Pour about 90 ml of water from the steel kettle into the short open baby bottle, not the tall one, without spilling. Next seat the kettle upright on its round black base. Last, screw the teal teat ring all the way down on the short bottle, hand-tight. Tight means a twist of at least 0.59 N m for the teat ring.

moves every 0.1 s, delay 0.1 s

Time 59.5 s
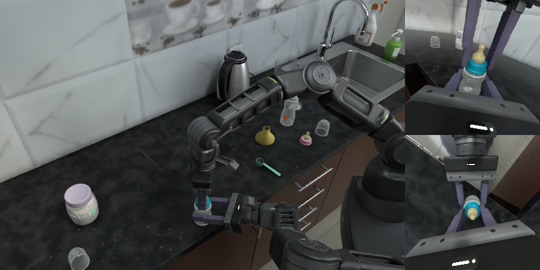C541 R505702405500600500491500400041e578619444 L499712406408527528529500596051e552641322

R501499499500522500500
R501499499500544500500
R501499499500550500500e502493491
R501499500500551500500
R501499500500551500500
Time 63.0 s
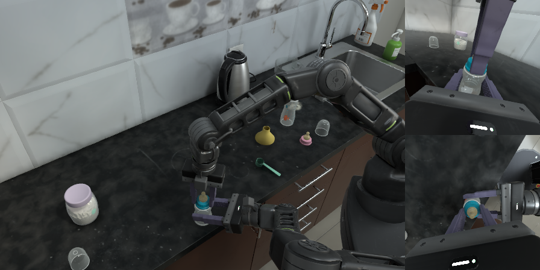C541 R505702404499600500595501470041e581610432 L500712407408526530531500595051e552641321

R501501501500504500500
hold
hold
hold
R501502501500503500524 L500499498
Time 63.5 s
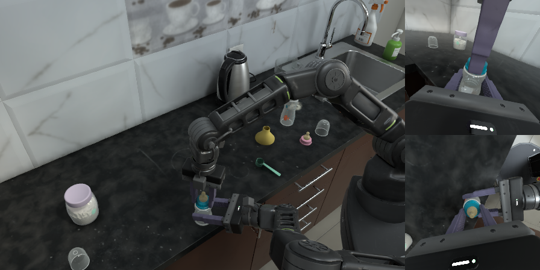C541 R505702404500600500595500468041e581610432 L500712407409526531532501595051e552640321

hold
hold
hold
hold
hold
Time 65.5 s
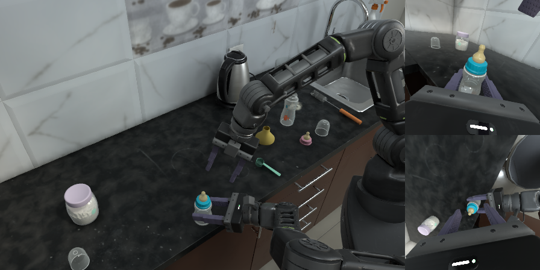C541 R518677413468595496589529465065e617587444 L499711406408526528529500596051e552639321

R504497502500500502500 L473490483500494500500
L464493478500493500500
L459496476500492500500
L457498474500491501500
L457499473500491500500
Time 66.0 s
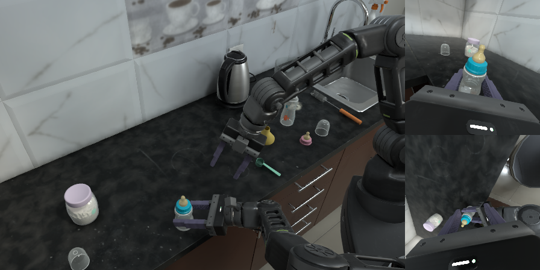C541 R520677414466594496588531465065e619586444 L480707395405526515516501599051e553639317

L458500473500491500500
L459501474500491500500e498507504
L462501476500492500500
L470503481500494500500
L479507486500495500500
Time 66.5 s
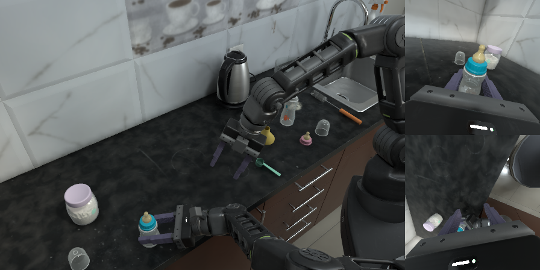C541 R519676414466594496588531465065e619586444 L457708381404526499500501600051e552643318

L489508492
L496509497500499501500
L499506498
L501503500
hold
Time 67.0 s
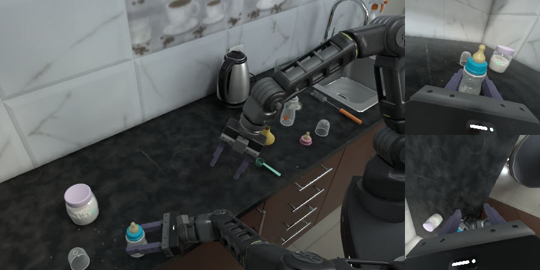C541 R520677414466594496588531465065e619586444 L452713378403525496496501600051e551647319

hold
hold
hold
hold
R501500500
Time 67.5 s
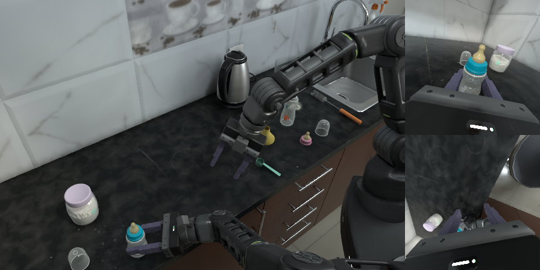C541 R520676414466594496588531465065e619586444 L452713378403526496496501600051e551647319

hold
hold
hold
L501499500500500499533
hold
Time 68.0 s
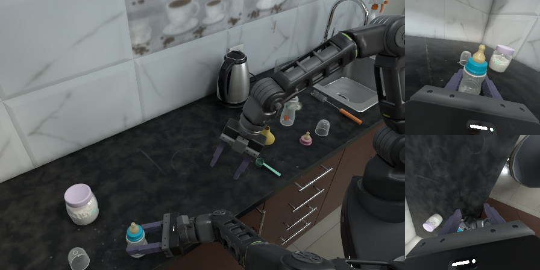C541 R520677414466594496588531465065e619586444 L452713378403526496496501600051e551647319

hold
hold
hold
hold
hold
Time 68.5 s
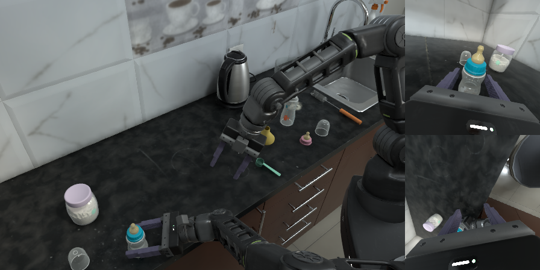C541 R520677414466594496588531465065e619586444 L452713378404526496496501600081e551647319

hold
L502499500
L504498500
L507497500
L510496500
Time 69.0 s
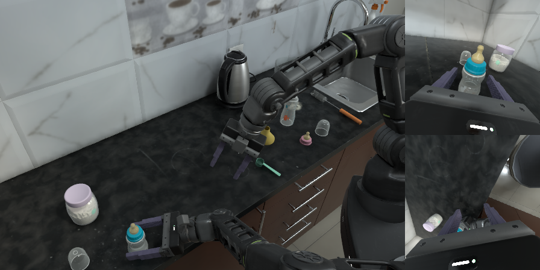C541 R519677414466594496588531465065e619586444 L453712378404526496496501600084e551646319

L515493500
L520489500
L523486500
L525484501
L525483501e504483499
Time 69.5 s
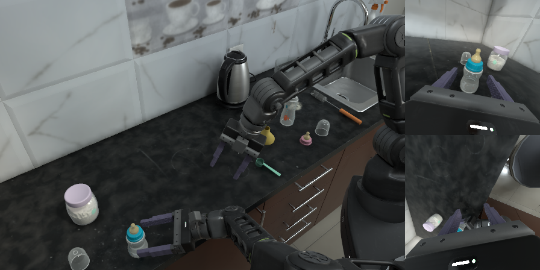C541 R520677414466594496588531465065e619586444 L463707378404526496496501600084e553639316

L523485500e506478503
L518488500e506479506
L512491500e504486507
L506495500e502492505
L503499500e501497503
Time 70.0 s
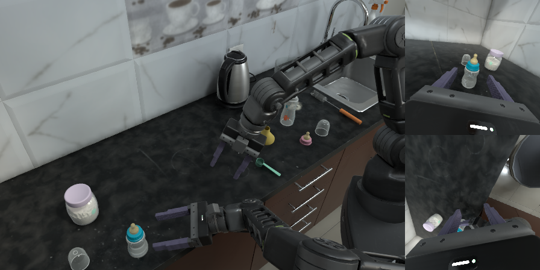C541 R520677414466594496588531465065e619586444 L472701379404526496496501600084e555630318

L501499499
hold
hold
L501499500
hold
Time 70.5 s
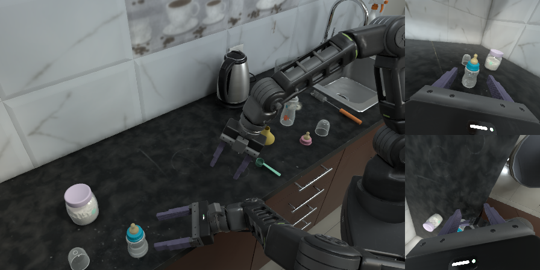C541 R520677414466594496588531465065e619587444 L473701379404527496496501600084e555630318

hold
hold
hold
hold
hold
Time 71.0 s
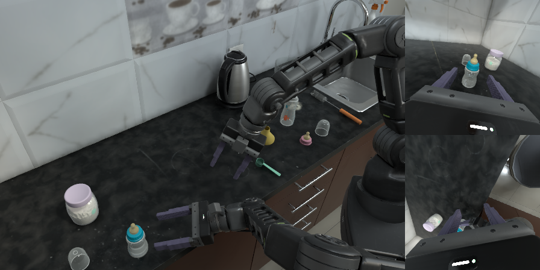C541 R520677414466594496588531465065e619587444 L473701379404526496496501600084e555630318

hold
hold
hold
hold
hold
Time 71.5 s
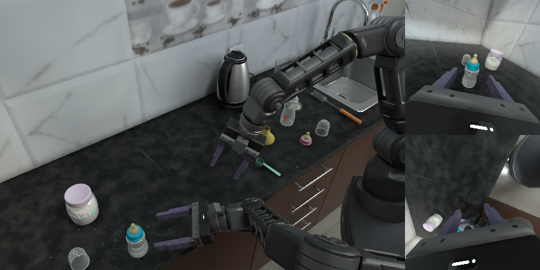C541 R520677414466594496588531465065e619587444 L473701379404526496496501600084e555630318

done
